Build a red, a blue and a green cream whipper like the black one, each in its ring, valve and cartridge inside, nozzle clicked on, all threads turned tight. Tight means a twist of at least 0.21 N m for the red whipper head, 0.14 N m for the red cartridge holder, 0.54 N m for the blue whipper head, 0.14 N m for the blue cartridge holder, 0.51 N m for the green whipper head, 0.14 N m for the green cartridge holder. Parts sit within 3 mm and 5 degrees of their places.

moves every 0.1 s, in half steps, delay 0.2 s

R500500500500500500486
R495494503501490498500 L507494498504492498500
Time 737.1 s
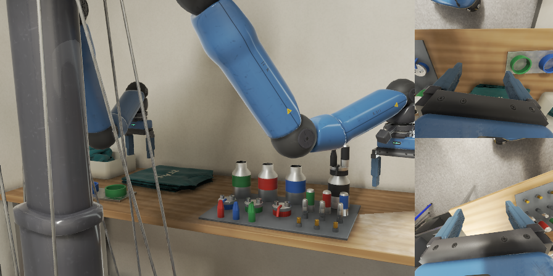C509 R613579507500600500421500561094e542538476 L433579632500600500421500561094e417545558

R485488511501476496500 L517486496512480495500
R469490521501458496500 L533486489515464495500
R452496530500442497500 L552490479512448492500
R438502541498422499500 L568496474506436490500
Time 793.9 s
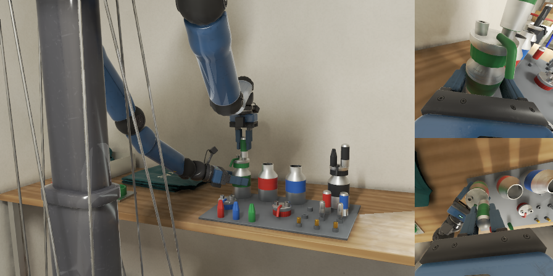C509 R529578643500600500590500456027e510524565 L530608647595526520521499402071e433540591

hold
hold
R501504498501550498500
R501504498501600498500
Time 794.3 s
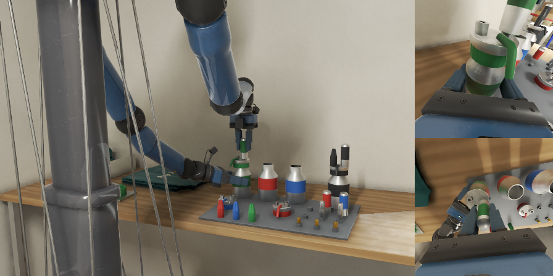C509 R529578643500600500590500456027e510524566 L530608647595526520521499402071e434540591

R501504498501618498500
R501504498501620498500
R501504498501618498500
R501504498501618498500
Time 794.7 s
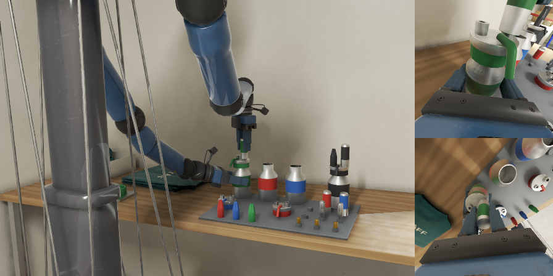C509 R529578643500600500519500402027e510524565 L530608647595526520521500402071e434540591

R500504500500620500500
R500504500498622499500
R501504498498620499500
R501504498501620498500
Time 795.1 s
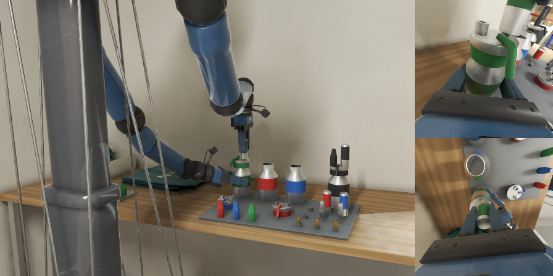C509 R529578643500600500435500424027e510524565 L530608647595526520521499402071e434540591

R500504497501620498500
R498504499500620500500
R500502500500620500500
R500502500500620500500
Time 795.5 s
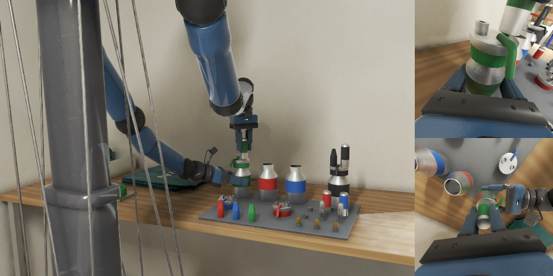C509 R529578643500600500400500492027e510525565 L530608647595526520521500402071e434540591

R498504499500620500500
R498504499500620500500
R498502499500620500500
R500502500500620500500
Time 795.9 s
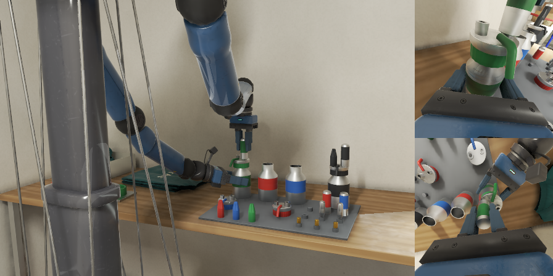C509 R529578643500600500432500573027e510524565 L530608647595526520520499402071e434540591

R500502500500620500500
R500502500500620500500
R500502500500620500500
R500502500502620501500
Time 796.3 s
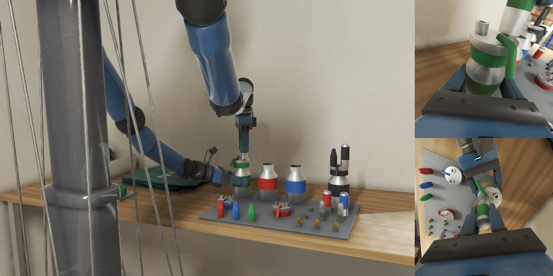C509 R529578643500600500515500599027e510524566 L530608647595526520520499402071e434540591

R500502500503620500500
R500502500501620498500
R500502500500618500500
R500502500500612500500
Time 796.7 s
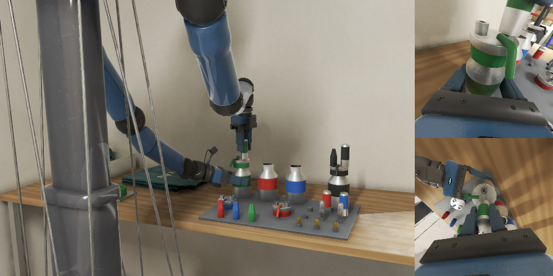C509 R529578643500600500586500550027e510524565 L530608647594526520521499402071e434540591

R500502500501570498500
R500502500501526498500
hold
hold
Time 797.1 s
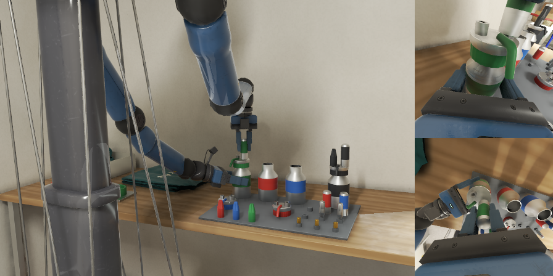C509 R529578643500600500600500499027e510524566 L530608647595526520521499402071e434540591

R500502500503500500511
hold
hold
R500502500500500500500
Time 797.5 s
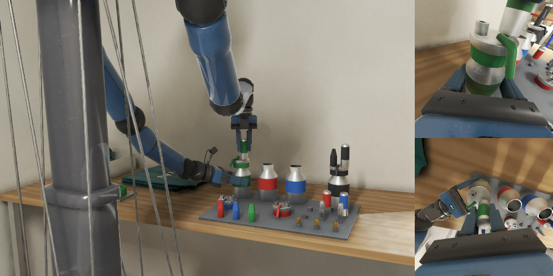C509 R529578643500600500600500499031e510524565 L530608647595526520521500402071e434540591

R500500500500492500500
R498498499500454500500
R500496497500412500500
R498496499500394500500
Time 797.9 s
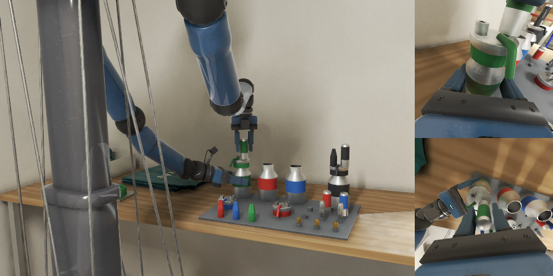C509 R529579643500600500599500514038e510524565 L530608647595526519520499402071e434540591

R500498500502390501500
R500498500502390501500
R500498497500390500500
R500498497500390500500
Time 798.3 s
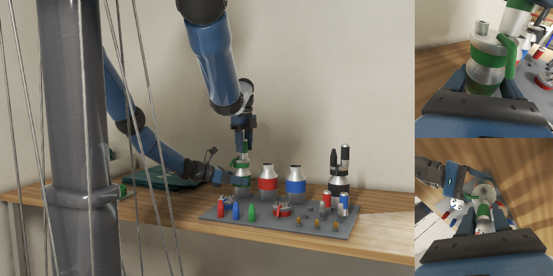C509 R529578643499600500557500582038e510524565 L530608647595526519520499402071e434540591

R498498499500390500500
R500496500500390500500
R498496499500390500500
R498498499500390500500
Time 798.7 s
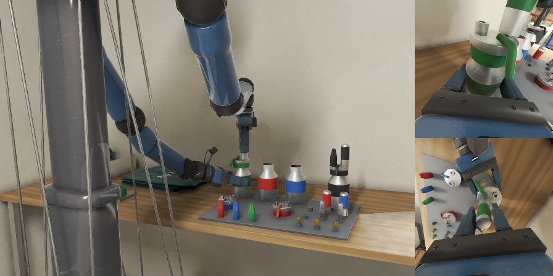C509 R529578643500600500478500598038e510524566 L530608647595526520520499402071e434540591

R498498499500390500500
R500498500500392500500
R500498500500392500500
R500498500500390500500
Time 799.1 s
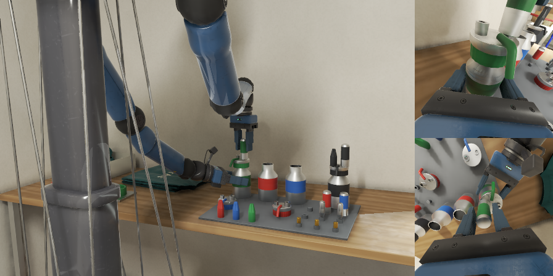C509 R529578643500600499413500550038e510524566 L530608647595526520520499402071e434540591

R498496499500390500500
R500496497500390500500
R500498497500390500500
R500498500500390500500
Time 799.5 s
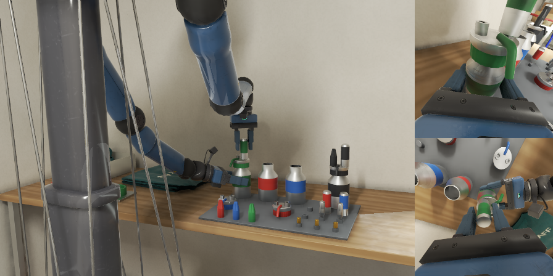C509 R529577643500600499409500459038e510524566 L530608647595526520520499402071e434540591

R500498500500390500500
R500498500500390500500
R498498499500390500500
R498498499500390500500
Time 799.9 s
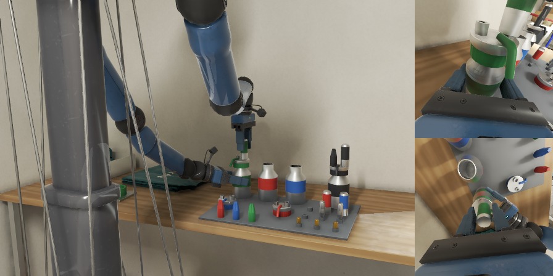C509 R529577643500600500459500409038e510524566 L530608647595526520520499402071e433540591

R500498500500390500500
R500496500502390501500
R500496500502390501500
R500498497500390500500
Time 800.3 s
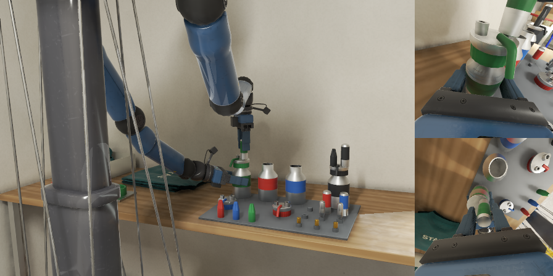C509 R529577643500600500541500409038e510524565 L530608647595526520520499402071e434540591

R500498497500398500500
R498498499500436500500
hold
hold
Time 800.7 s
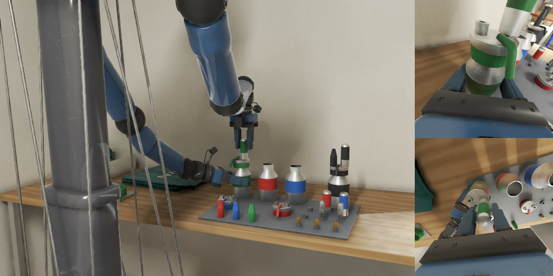C509 R529577643500600500589500455038e510524565 L530608647595526520520499402071e433540591

hold
R500500500500500500478
hold
hold
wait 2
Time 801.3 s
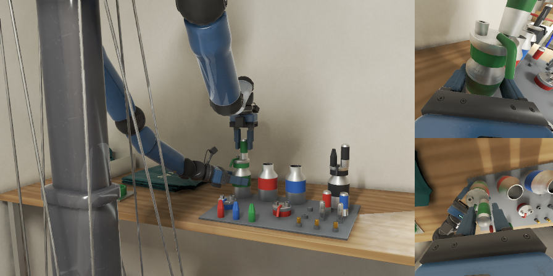C509 R529577643500600500590500457037e510524565 L530608647595526520520499402071e433540591

hold
R500498497500528500500
R500498497500574500500
R500498497500606500500
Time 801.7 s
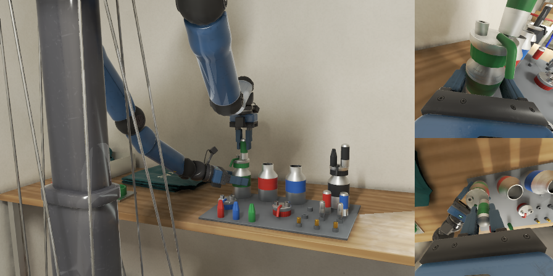C509 R529577643500600500589500454026e510524565 L530608647595526519520499402071e434540591

R500498497500618500500
R500498497500618500500
R498498499500618500500
R498498499500620500500
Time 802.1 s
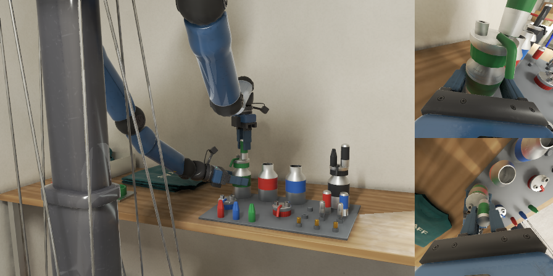C509 R529577643500600500530500405026e510525565 L530608647595526519520500402071e433540591

R498498499500618500500
R498498499500618500500
R498498499500620500500
R498498499500618500500
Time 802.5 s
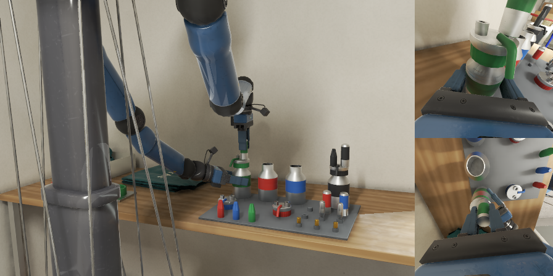C509 R529577643500600500435500424026e510525565 L530608647595526519520499402071e433540591

R498498499500618500500
R500498500500618500500
R500498500500620500500
R501498498502618501500
